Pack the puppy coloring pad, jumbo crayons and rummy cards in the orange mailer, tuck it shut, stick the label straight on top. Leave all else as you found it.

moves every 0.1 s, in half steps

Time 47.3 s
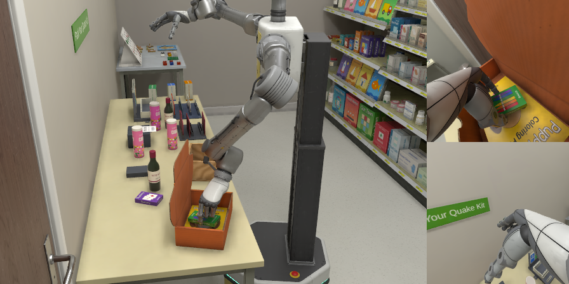C524 R441584762438564456428475565104t509490633i525612635m507613635r489613631e504570853 L492715576484598508541499591033t513485634i516420635m507451568r489453560e549594566

L502510500t498484498
Lt498484498
Lt498484498
Lt498484498
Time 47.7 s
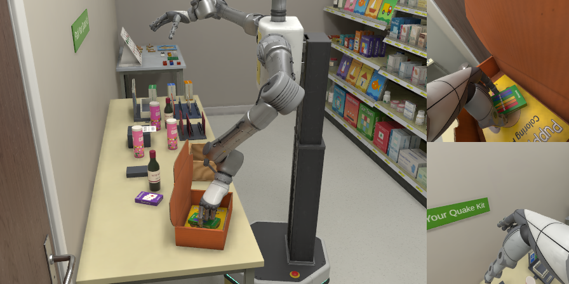C524 R441584762438564456428475565104t509490633i525612635m507613635r489613631e504570853 L492717575484598508540499591033t513485634i516420635m507451568r489453560e553597565

Lt498489499i501510499
Lt499497500i500503500
Lt500501500i500499500
hold
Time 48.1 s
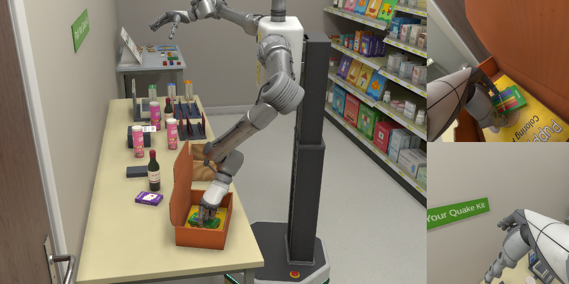C524 R441584762438564456428475565104t509490633i525612635m507613635r489613631e504570853 L492717576484598508540499591036t512487634i516419636m507451568r489453560e553597565

Lt500501500i500499500
hold
Lt499503500i500497500
Lt499506500i500491500m500501504r500502503
Lt499508500i501488500m500502507r500503507
Lt498509500i500487500m500501509r500503507
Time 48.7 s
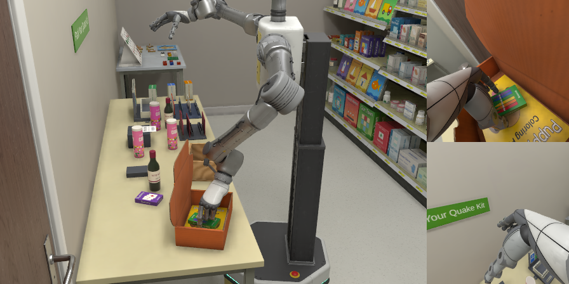C524 R441584762438564456428475565104t509490633i525612635m507613635r489613631e504570853 L492716576484598508541500591045t511493634i516410636m507453571r489455563e553597565

Lt498510500i500488500m500500507r500501506
Lt498510500i500489500m500500505r500500504
Lt498510499i500489499m500500503r500500503
Lt499508499i500490499m500500502r500500502
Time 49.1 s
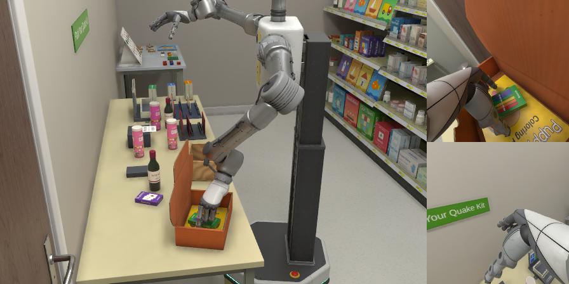C524 R441584762438564456428475565104t509490633i525612635m507613635r489613631e504570853 L492717576484598508541499591065t509505634i516395636m507453579r489456570e553597565

Li500493499
hold
hold
hold
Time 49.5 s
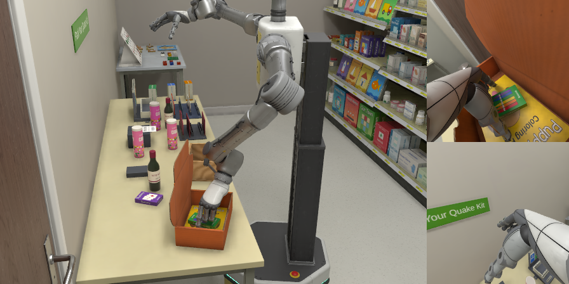C524 R441584762438564456428475565104t509490633i525612635m507613635r489613631e504570853 L492717576484598508541499591073t509510633i516389635m507453580r489456571e553597565

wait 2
L502494502
L502480502
L504460502
L504434504
